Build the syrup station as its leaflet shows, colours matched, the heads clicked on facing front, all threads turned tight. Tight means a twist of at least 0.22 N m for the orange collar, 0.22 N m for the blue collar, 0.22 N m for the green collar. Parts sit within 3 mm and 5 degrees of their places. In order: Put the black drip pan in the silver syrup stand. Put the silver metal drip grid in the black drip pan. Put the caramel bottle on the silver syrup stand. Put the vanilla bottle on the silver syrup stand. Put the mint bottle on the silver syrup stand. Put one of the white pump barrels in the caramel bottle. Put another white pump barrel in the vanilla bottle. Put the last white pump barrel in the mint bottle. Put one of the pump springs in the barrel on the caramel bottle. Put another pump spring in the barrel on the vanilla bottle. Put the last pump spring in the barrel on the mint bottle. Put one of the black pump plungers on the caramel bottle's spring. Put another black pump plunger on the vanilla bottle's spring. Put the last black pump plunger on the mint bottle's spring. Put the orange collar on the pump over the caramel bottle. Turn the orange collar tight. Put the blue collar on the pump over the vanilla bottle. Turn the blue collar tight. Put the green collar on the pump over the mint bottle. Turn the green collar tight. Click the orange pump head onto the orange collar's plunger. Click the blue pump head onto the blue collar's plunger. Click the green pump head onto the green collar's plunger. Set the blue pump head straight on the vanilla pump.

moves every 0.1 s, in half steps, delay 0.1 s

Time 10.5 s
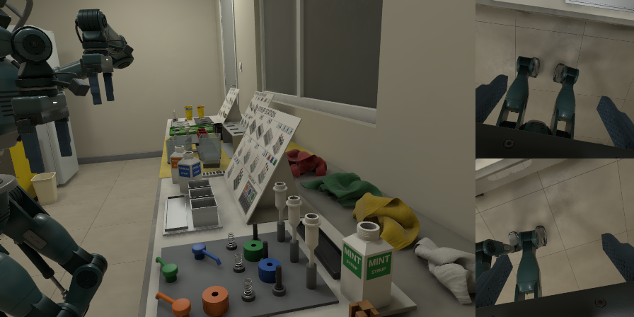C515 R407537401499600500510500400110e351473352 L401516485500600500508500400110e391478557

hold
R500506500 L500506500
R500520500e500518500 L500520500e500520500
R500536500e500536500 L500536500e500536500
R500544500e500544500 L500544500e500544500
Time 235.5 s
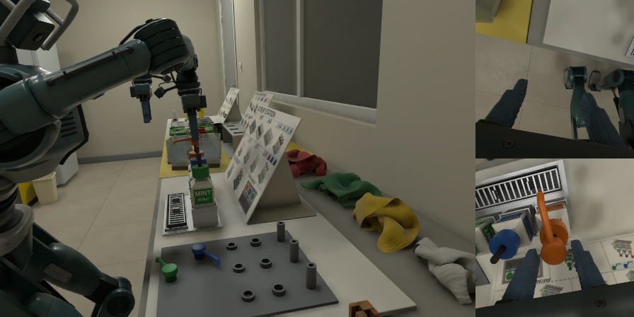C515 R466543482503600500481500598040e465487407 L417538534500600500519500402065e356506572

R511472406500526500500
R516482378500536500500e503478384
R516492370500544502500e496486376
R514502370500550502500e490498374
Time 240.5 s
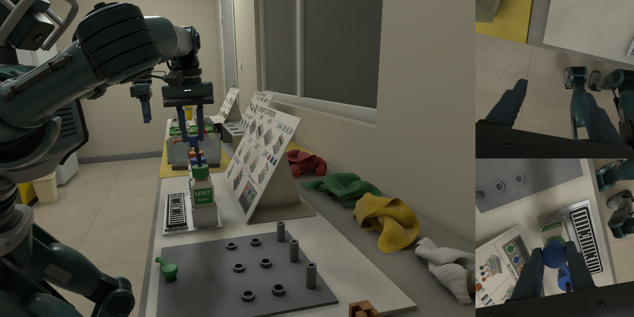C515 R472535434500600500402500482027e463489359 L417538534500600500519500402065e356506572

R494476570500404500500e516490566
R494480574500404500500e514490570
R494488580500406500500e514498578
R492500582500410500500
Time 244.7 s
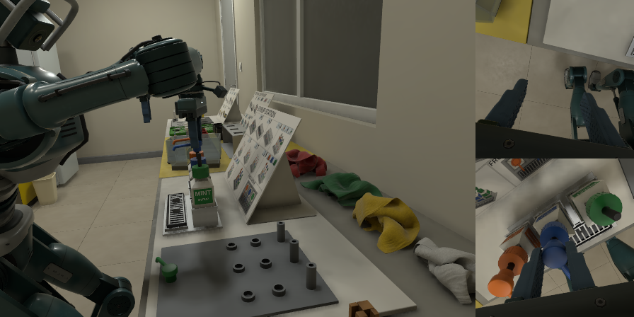C515 R470546461500600500485500401027e471497387 L417538534500600500519500402065e356506572

R500504500500500500513
hold
hold
hold
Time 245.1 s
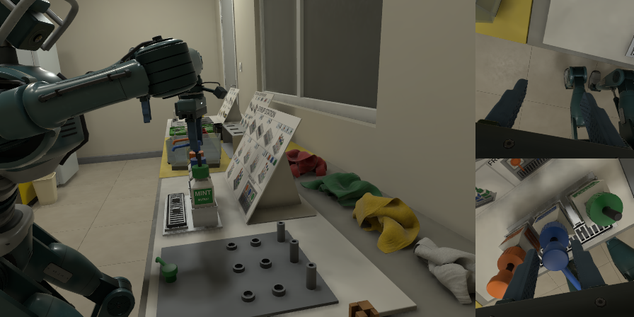C515 R470546461500600500485500401040e471497387 L417538534500600500519500402065e356506572

R500496500
R500482500e496484500
R500468494500502500504
R497462464500512500500
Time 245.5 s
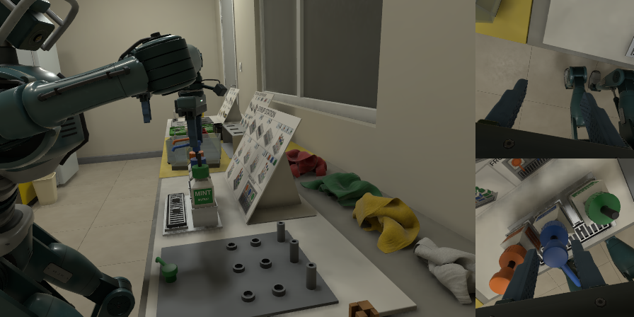C515 R470544461500600500485500401040e471495387 L417538534500600500519500402065e356506572

R496466428500522500500
R495492400500530500500
R491520388500538500500
R491536386500542500500
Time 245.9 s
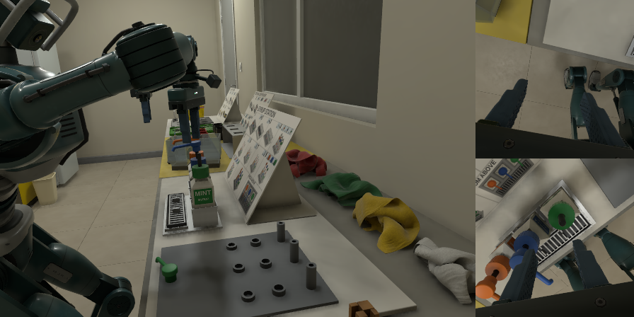C515 R468540444501600500467500406044e469493374 L417538534500600500519500402065e356506572

R491544386500544502500e461524385
R491550388500546502500
R491554392498548500500
R491558394498548500500
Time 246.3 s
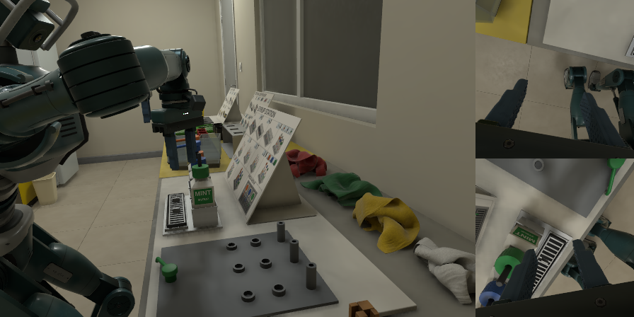C515 R466550420500600501437501422044e461499348 L417538534500600500519500402065e356506572

R493560396500546500500
R493564398500544500500
R493568402498542500500
R493572410498538500500
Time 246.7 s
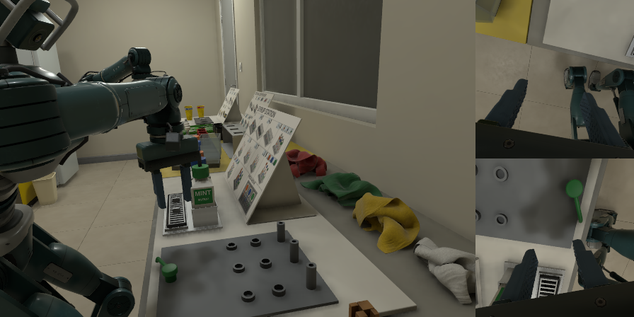C515 R464564397500600501414501449044e444509328 L417538534500600500519500402065e356506572

R492576420498534500500
R496568444500524500500
R499552470500514500500
R500528488
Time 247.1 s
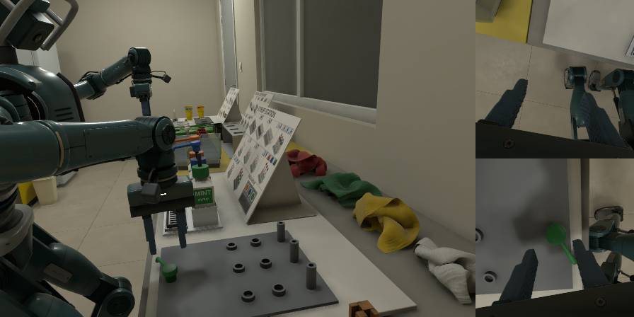C515 R463579382500600500405500470044e429515317 L417538534500600500519500402065e356506572

R500508498500502500500
hold
hold
hold
R500500500
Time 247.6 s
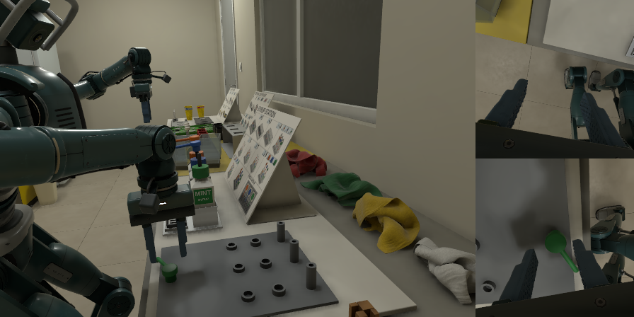C515 R463581382500600500404500471044e427515317 L417538534500600500519500402065e356506572

R498508500
R498522500500502500500
R498534500
R498542500
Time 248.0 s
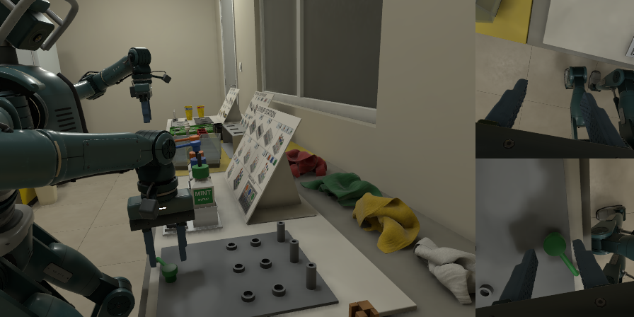C515 R463584382500600500404500472044e428515317 L417538534500600500519500402065e356506572

R498534500500500500473
R500516500
hold
hold
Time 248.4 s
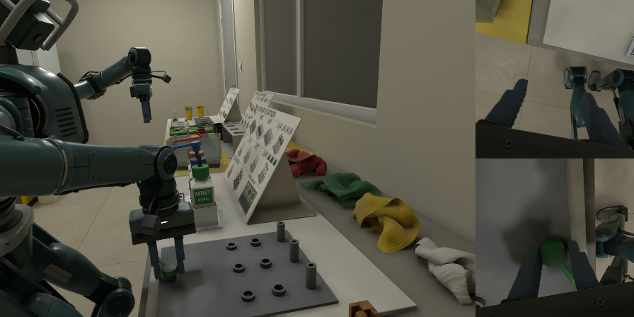C515 R463590382500600500404500472029e429516318 L417538534500600500519500402065e356506572

hold
hold
R500494500
R500482500
R502458508500494500500
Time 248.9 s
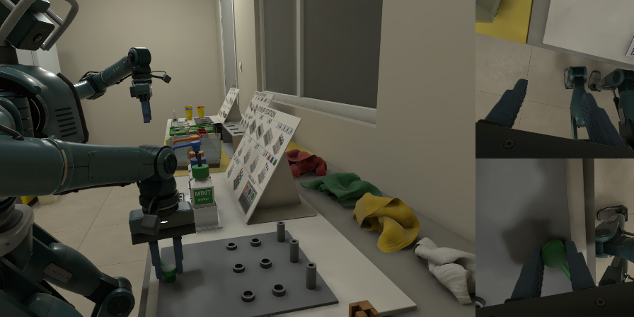C515 R463590382500600500404500472027e429516318 L417538534500600500519500402065e356506572

R505430522500482500500
R507414542498470500500
R512410562498460500500e561476534 Le498500500
R514414578500452500500
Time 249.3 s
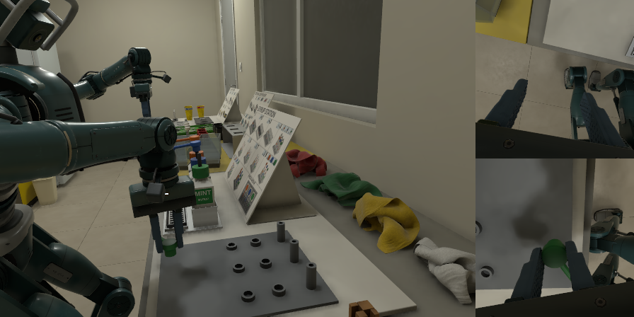C515 R464576386500600500408500460027e432514319 L417538534500600500519500402065e356506572

R515418588500448500500
R515424594500446502500
R517428597500444502500
R517434599500444500500e565452588
